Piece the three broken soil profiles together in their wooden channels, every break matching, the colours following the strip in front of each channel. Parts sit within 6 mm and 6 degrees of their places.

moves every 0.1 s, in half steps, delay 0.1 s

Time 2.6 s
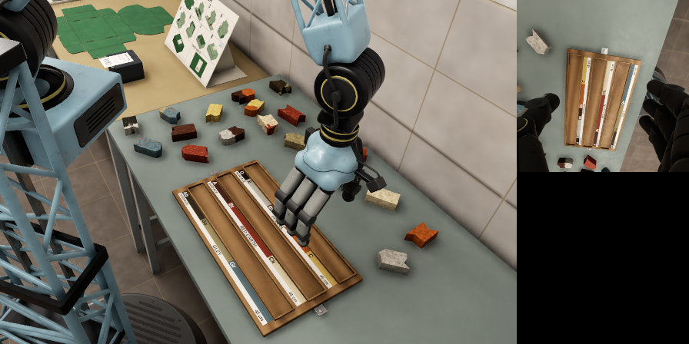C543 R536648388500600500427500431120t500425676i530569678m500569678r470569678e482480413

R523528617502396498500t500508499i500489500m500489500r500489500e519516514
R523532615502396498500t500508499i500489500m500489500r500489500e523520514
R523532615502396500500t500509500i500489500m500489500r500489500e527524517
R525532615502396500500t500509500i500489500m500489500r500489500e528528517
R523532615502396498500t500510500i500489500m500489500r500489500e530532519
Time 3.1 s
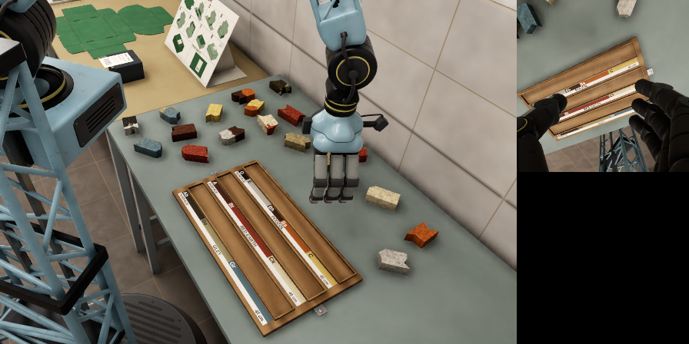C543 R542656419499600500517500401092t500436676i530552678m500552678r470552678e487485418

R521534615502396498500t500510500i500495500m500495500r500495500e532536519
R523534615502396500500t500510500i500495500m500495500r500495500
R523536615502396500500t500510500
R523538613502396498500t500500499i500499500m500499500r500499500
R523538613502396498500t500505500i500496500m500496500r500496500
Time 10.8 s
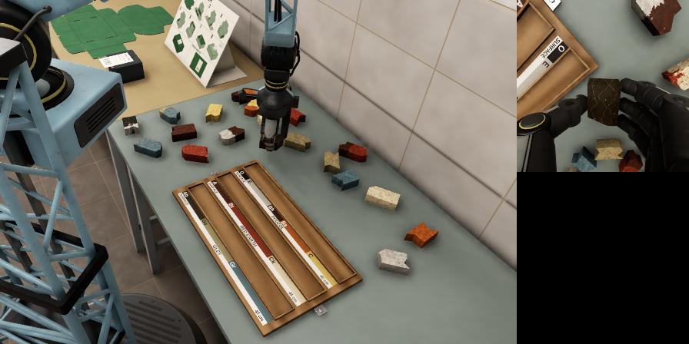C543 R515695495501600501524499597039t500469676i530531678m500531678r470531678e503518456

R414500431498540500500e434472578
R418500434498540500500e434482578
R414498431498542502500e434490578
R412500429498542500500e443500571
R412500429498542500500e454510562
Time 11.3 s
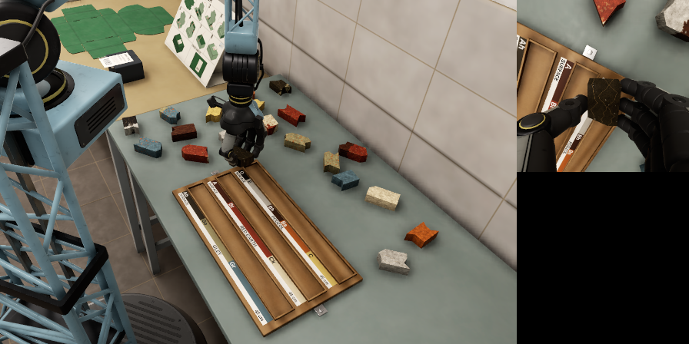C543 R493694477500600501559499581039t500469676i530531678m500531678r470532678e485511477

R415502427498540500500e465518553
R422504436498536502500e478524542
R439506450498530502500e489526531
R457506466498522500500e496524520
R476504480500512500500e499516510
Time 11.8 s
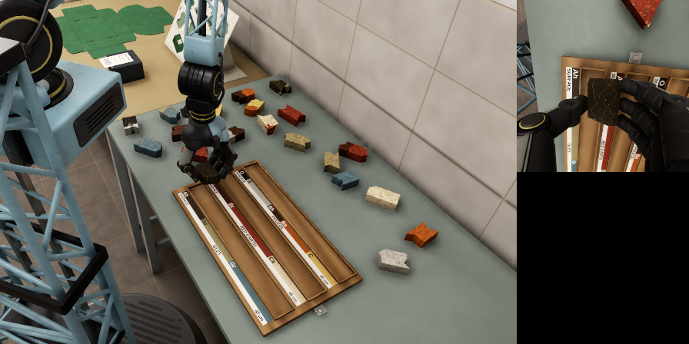C543 R472695460501600500583499555039t500469676i530531678m500531678r470532678e476516490

R489502493e502508502
Rt500510498
R500500500
hold
R500514500
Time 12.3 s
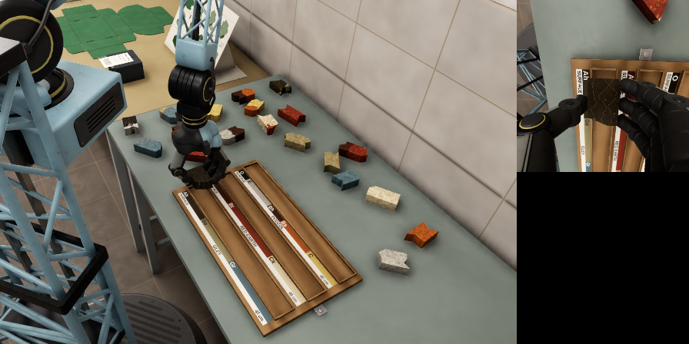C543 R469696457501600500586499551039t500469676i530531678m500531678r470531678e477518492

R500538500t500510498i500495499m500495499r500495499
R500550502t500509498
R500544502
R498530502t500508498
R498522502m500496499r500496499
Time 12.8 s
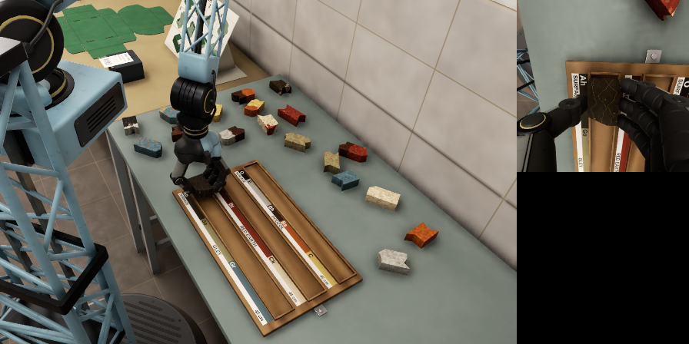C543 R469705457500600500586500551039t500468676i530531678m500531678r470531678e479528496

R498514502
R498508502
R498502502i500496499
R498502502
hold
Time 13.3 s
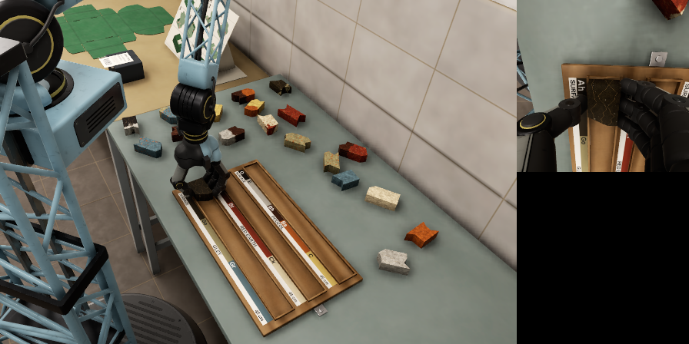C543 R468708458501600500586499551040t500468676i530531678m500531678r470532678e479532498

Ri500495499
hold
Rt500504499i500498499m500498499r500498499
R498500502t500499500i500500501m500499500r500499500
Ri500501500m500501500r500501500
Rt500499500
R500500500t500499500i500501500m500501500r500501500
Rt500499500i500501500m500501500r500501500
Rt500494500i500505500m500505500r500505500
R500494500t500491500i500508500m500508500r500508500
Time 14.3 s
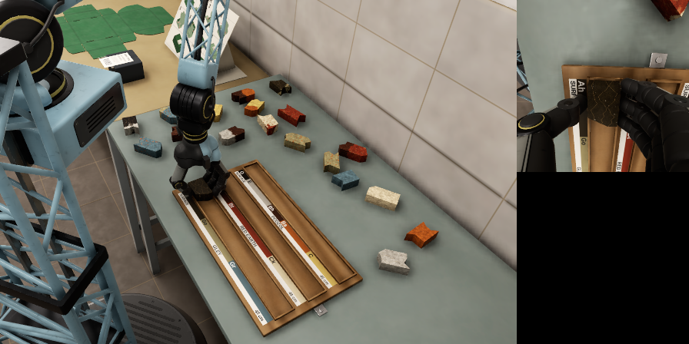C543 R468708458501600500586499551043t500466676i530533678m500533678r470534678e479532498

R500474500t500490500i500508500m500508500r500508500
R500456500m500505500r500505500
R500446498m500502500r500502500
R500446500t500499500
R500446500
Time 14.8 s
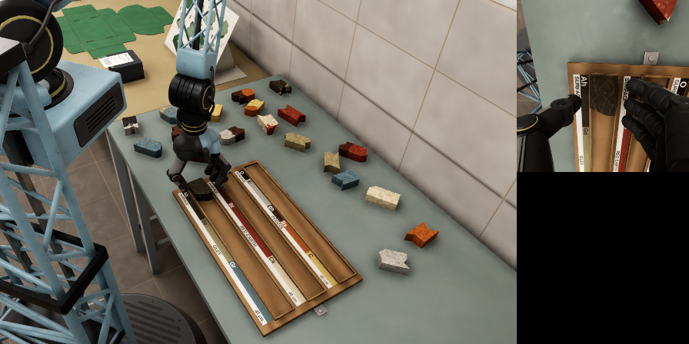C543 R468701458501600500586499551062t500456676i530541678m500542678r470542678e477523494

R502444502
R500444500
R502450500
R502468500
R502488502498500502500
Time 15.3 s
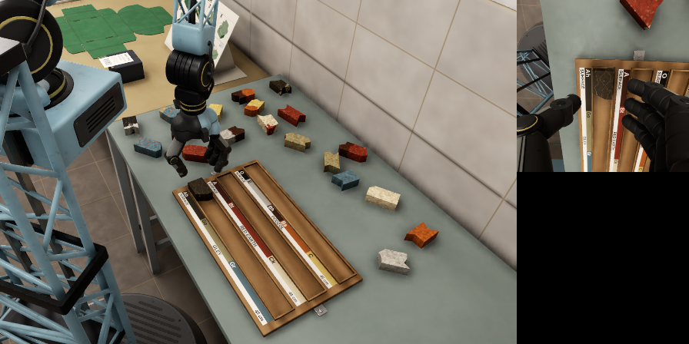C543 R468687458501600500586499551062t500456676i530542678m500542678r470542678e473505485

hold
hold
hold
R508500517t500498500i500502500m500502500r500502500
R518500540502498500500t500494500i500506500m500506500r500505500
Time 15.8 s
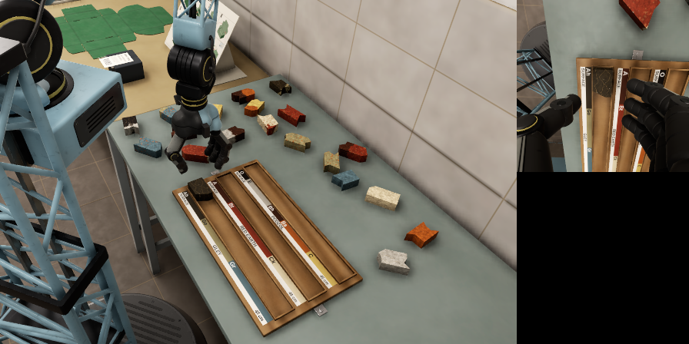C543 R468685458500600499586500551062t500456676i530542678m500542678r470542678e473503483

R528502565t500493500i500507500m500507500r500507500
R536504584500498500500
R542506601500498500500
R546508609
R549510613502498498500
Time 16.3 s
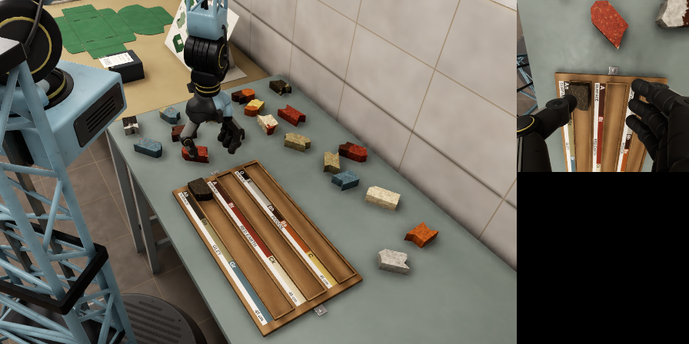C543 R476685476500600500585500552075t500450676i530548678m500548678r470549678e473501481

R549510613
R547510613502498500500
R549510613502496500500e528530501
R549510611e525536507
R549510613502498498500e523540512
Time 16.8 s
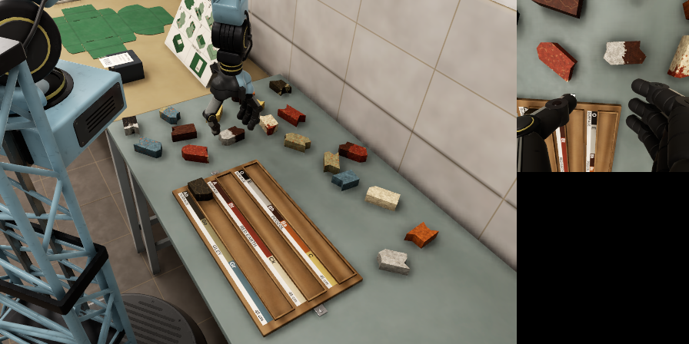C543 R489688507500600500584500554076t500449676i530549678m500548678r470549678e478507482

R547510613502498498500e520544518
R549512611
R549512611504498498500
R547512613
R547512613502496498500
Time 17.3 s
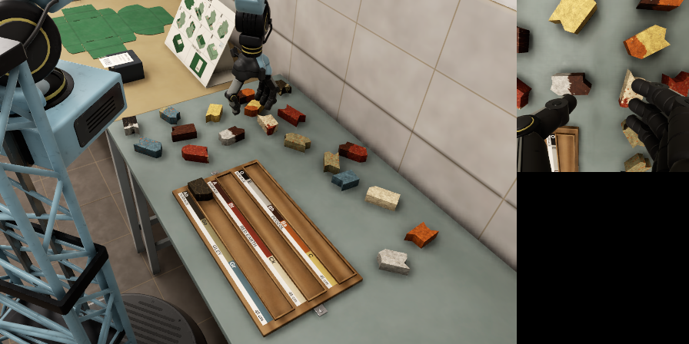C543 R502691537500600501583499556076t500449676i530549678m500548678r470549678e483520487

R547514613
R549514611502498498500
R549514611e509580529
R548514609504498498500
R548514605
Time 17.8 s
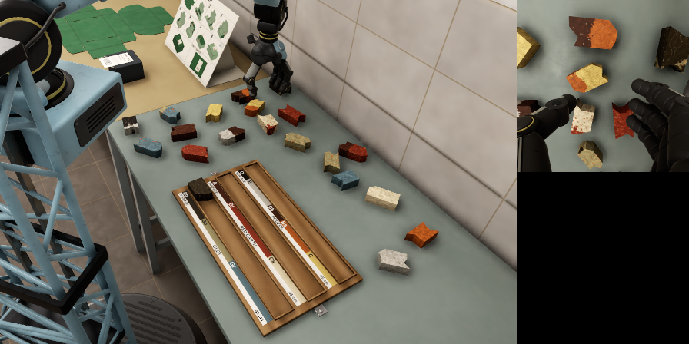C543 R515694568501600501582499558076t500449676i530549678m500548678r470549678e486540495

R543514599502498498500
R538512588502498498500
R528510565
R520506542502498496500
R508502521
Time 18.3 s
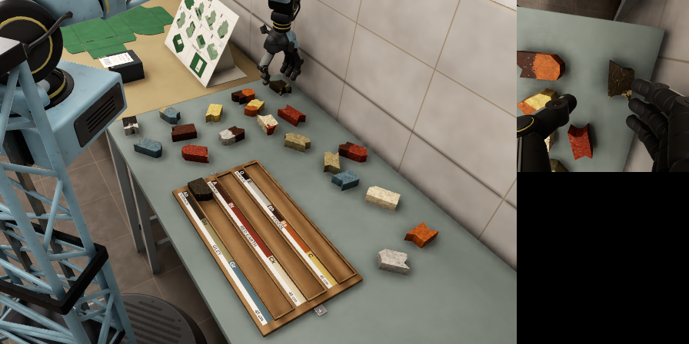C543 R526697592500600502581499559076t500449676i530549678m500548678r470549678e484564504

R503500508
R502500500
hold
R500500500
R502508502
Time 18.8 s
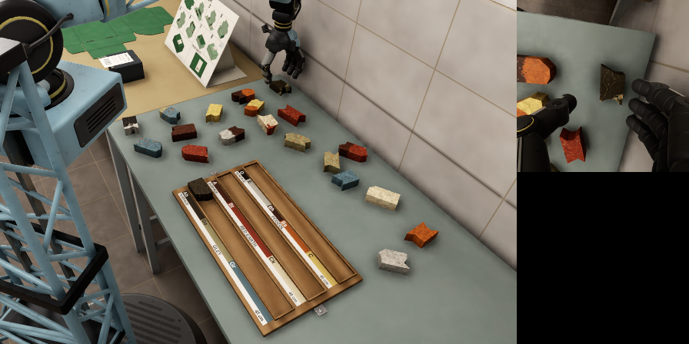C543 R527698594502600502580497560076t500449676i530549678m500548678r470549678e483567505

R504518502
R504526502
R502530502498500500500
R500534502
R500536502
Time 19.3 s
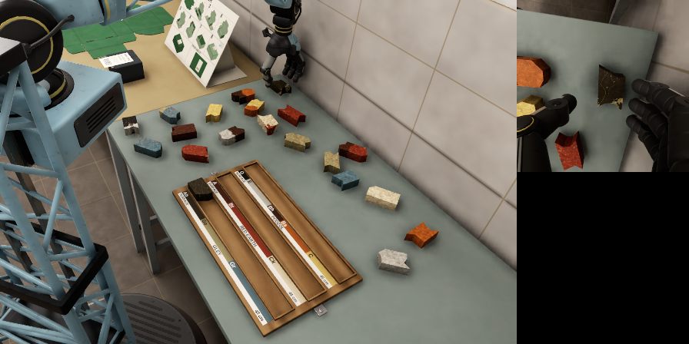C543 R528703595502600502580498560076t500449676i530549678m500548678r470549678e483573506

R500532500
R500526500t500501500i500499500m500499500r500499500
R500516500t500505500i500495500m500495500r500495500
R500508500t500508500i500492500m500492500r500492500
Rt500511500i500489500m500489500r500489500
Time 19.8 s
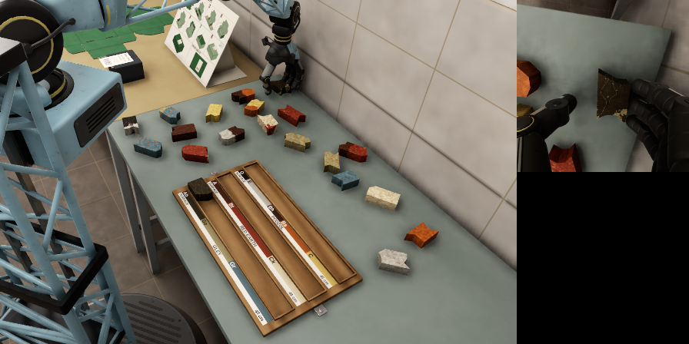C543 R528710595502600501580498560073t500450676i530547678m500547678r470548678e481581507

Rt500512500i500489500m500489500r500489500
Rt500512500i500488500m500488500r500488500
Rt500501500i500500499m500500499r500500499
Rt500505498i500499499m500500499r500500499
Rt500518495i500490498m500490498r500490498
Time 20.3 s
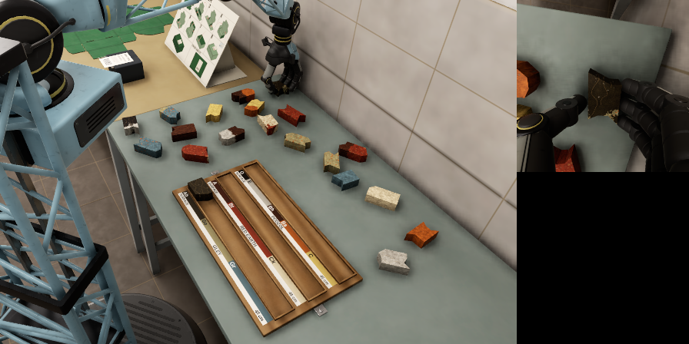C543 R528710595502600501580498560046t500464676i530533678m500533678r470533678e481581507

Rt500525492i500485497m500485497r500485497
Rt500499501i500501501m500501501r500501501
Rt500507499i500498500m500499500r500499500
Rt500515496i500493499m500494499r500494499
R500500500t500518494i500491498m500491498r500491498
R500482500t500516495r500492498
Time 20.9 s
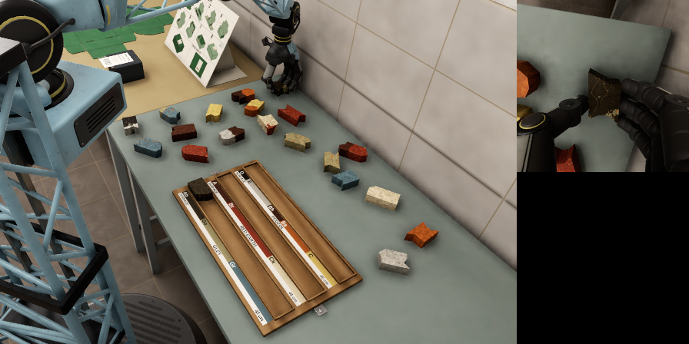C543 R528710595502600502580498560039t500470675i530532678m500532678r470532678e481581507

R500462498i500490498m500491498r500491498
R499446494t500514496i500491498
R494444483e514432485
R488450463t500513496m500492498r500492498e519412474
R480460438i500492498e519400468
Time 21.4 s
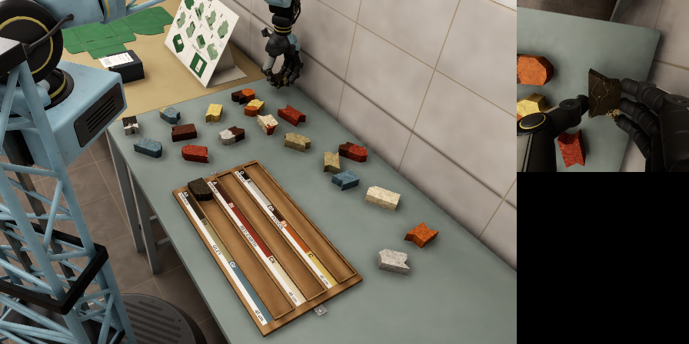C543 R527700593502600502580497560039t500470675i530532678m500532678r470532678e483570506

R472474417500502500500e518400464
R467488404
R464498392t500512497r500493499
R463500386500502502500
R460498379
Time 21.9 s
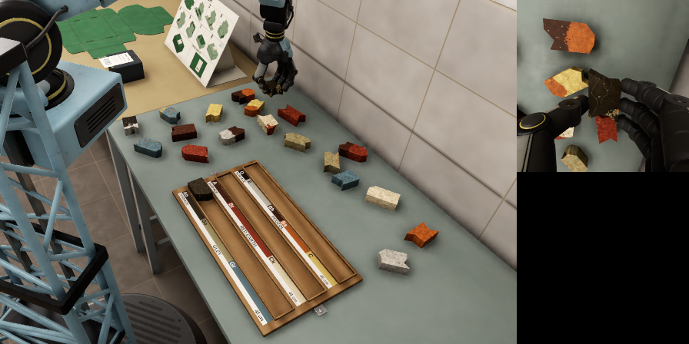C543 R519696568503600502581496559039t500470675i530532678m500532678r470532678e487544496

R460498379498502502500
R460498379498502502500i500493499m500493499
R462500380e501448466
R462500380498502502500t500512497m500494499e501452468
R460500379r500494499e497456474
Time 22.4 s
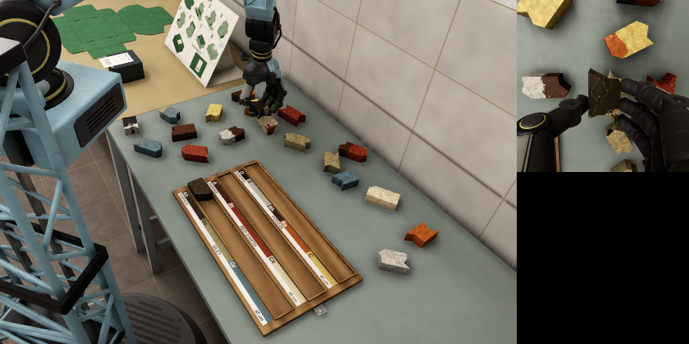C543 R509696536503600503582496557039t500469675i530532678m500532678r470532678e486526487

R460500379498502502500t500511497e492460479
R460500379i500494498e492466481
R462498380500502500500t500510497e491470485
R462500380
R462500380498504502500m500495499r500495499
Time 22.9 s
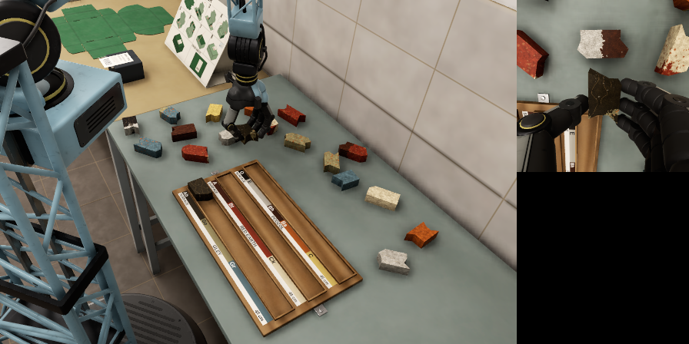C543 R498696503503600503583496556039t500469676i530532678m500532678r470532678e484515482

R460500379
R462498380
R460498379500502500500
R460500379
R460500379498502500500
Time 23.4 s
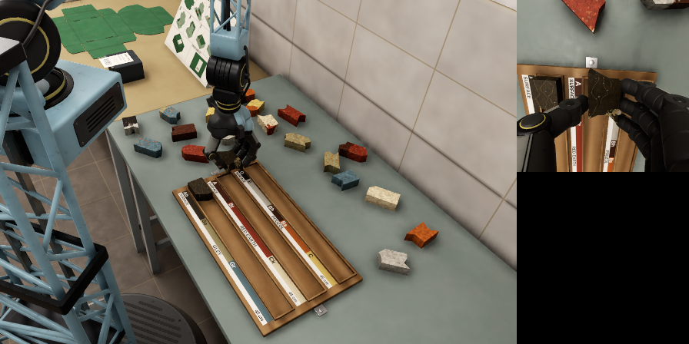C543 R487696471502600503584496554039t500469676i530532678m500532678r470532678e483512480

R463502386e514524503
R466504398498502500500e520532502
R474506419e524532498
R484508442498502502500e520528498
R489506467e512518497
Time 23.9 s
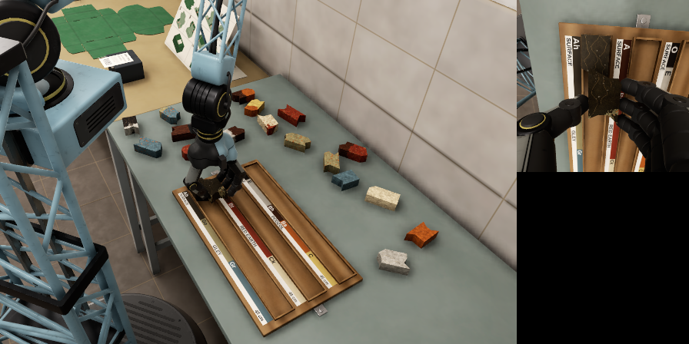C543 R479697445502600503585497552039t500469676i530532678m500532678r470532678e488519480

R495502487
hold
hold
hold
R498518502
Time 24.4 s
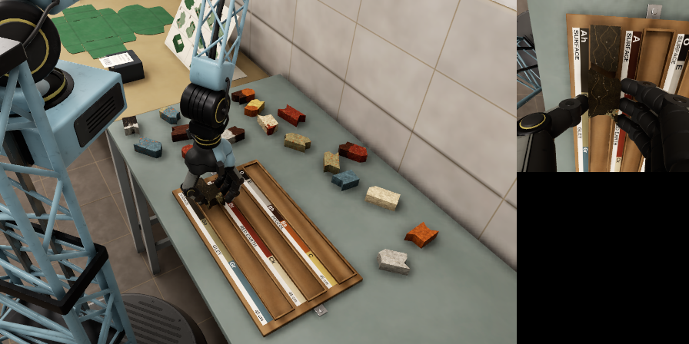C543 R478698442502600502585498552039t500469676i530532678m500532678r470532678e490521480

R496536504
R496540504
R496532504
R496524502
R498518504
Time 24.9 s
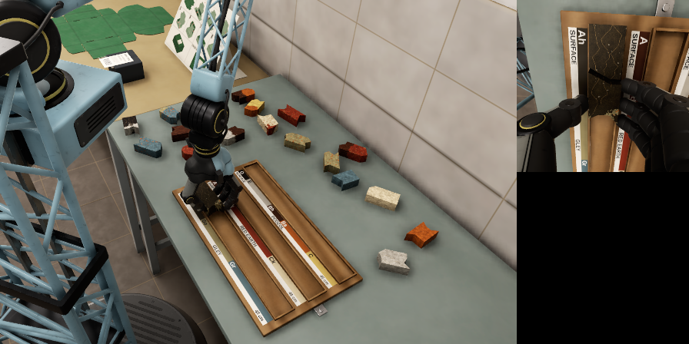C543 R477706443502600502585498552039t500469676i530532678m500532678r470532678e492531484

R498512504
R498506504
hold
hold
Rt500508498i500495499
R498500502t500503500i500498500m500498500r500498500
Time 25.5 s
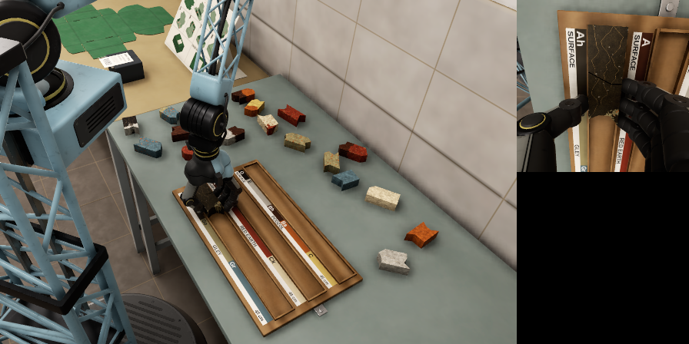C543 R477708443502600502585498552039t500469675i530532678m500532678r470532678e492534486

Rt500499500i500501500m500501500r500501500
hold
Rt500499500i500501500m500501500r500501500
R500500500i500501500m500501500r500501500
Rt500497500i500503500m500503500r500503500
R500486500t500491500i500506500m500506500r500506500
R500466500t500488500i500509500m500509500r500509500
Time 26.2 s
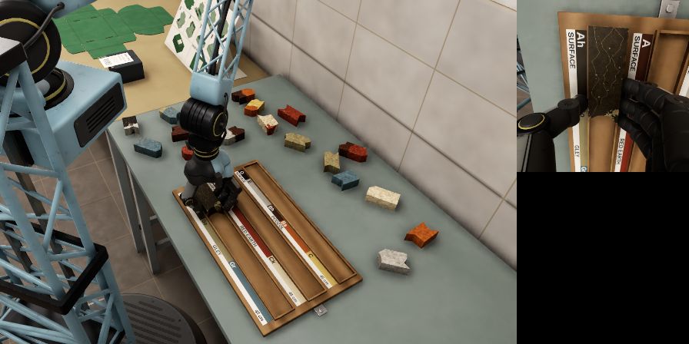C543 R477708444502600502585498552044t500467676i530534678m500534678r470534678e492534486

R504452504t500491500i500506500m500506500r500506500
R509448509500498500500t500495500
R524460524500494500500
R540478544500490500500
R556494566500486500500
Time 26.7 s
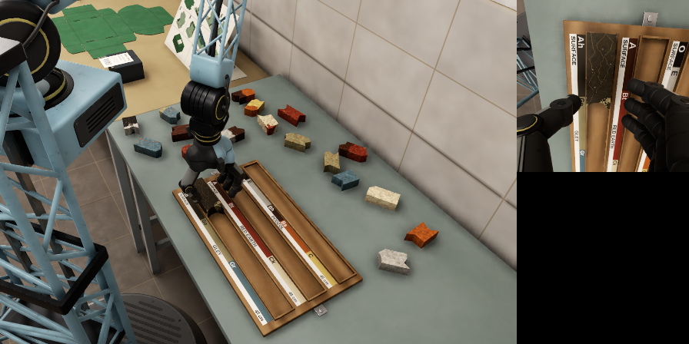C543 R479697446502600502584497554062t500456676i530542678m500542678r470542678e488519481

R568500581500484500500
R576500588498482502500
R578498588500480502500
R580498588500480500500
R578500588500480500500
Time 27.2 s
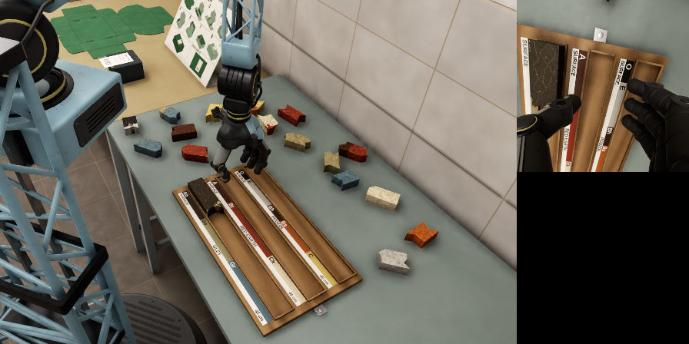C543 R497696467501600501575499566062t500456676i530542678m500542678r470542678e491513471

R576500590502480500500
R578500588502480500500
R578500586502482500500e549536447
R578500588502482500500e544542456
R578500588502480500500e539550472
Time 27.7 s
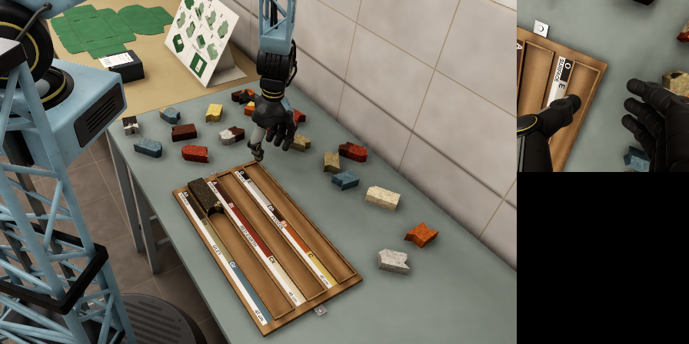C543 R518696490500600500562500579062t500456676i530542678m500542678r470542678e502518457

R576502588500480498500e534554485
R570506581500482498500e528556497
R561508572502484500500
R547508555502488500500
R533506535500492498500
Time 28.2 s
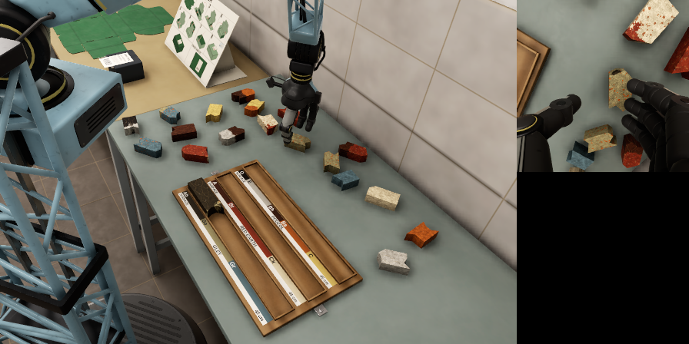C543 R537697512499600500547500588062t500456676i530542678m500542678r470542678e512533453

R516504520
R505502509502498498500
hold
hold
R500524498t500501500i500499500m500499500r500499500
